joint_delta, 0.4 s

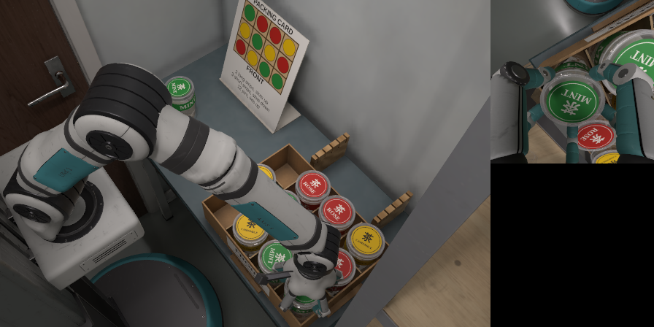R joints 50 33 109 0 38 -59, 382 -386 154, 0 0 -100, 99 15 0, 82, tips 0 -49 146, 47 -16 146, 29 40 146, -28 40 146, -46 -15 146. Torso joints 799. Base. Camera 121 -552 1155, 30 43 -85, 80 -60 -2

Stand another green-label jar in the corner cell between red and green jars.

R500511501500487500485t500509499i488504498m493490498r507490498l512503498 B500500500
